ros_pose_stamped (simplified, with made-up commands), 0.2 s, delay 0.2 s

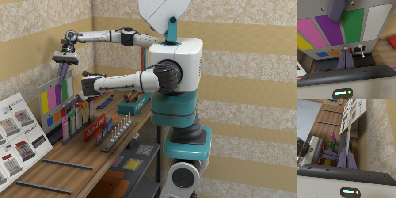R 644 -88 1054, 6 61 -79, 100 -9 0, 6. L 609 -93 928, 79 -7 -60, -9 -100 0, 3. Base. Camera -162 1564 1623, 19 -92 -34, -98 -21 1
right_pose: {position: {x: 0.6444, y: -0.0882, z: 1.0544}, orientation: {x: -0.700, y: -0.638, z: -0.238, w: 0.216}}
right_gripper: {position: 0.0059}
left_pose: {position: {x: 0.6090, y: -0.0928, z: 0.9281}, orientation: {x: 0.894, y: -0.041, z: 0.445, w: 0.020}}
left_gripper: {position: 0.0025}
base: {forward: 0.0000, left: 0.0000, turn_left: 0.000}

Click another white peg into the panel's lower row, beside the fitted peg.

right_pose: {position: {x: 0.6428, y: -0.0894, z: 1.0435}, orientation: {x: -0.701, y: -0.638, z: -0.233, w: 0.216}}
right_gripper: {position: 0.0000}
left_pose: {position: {x: 0.6125, y: -0.0925, z: 0.9223}, orientation: {x: 0.893, y: -0.041, z: 0.448, w: 0.020}}
left_gripper: {position: 0.0000}
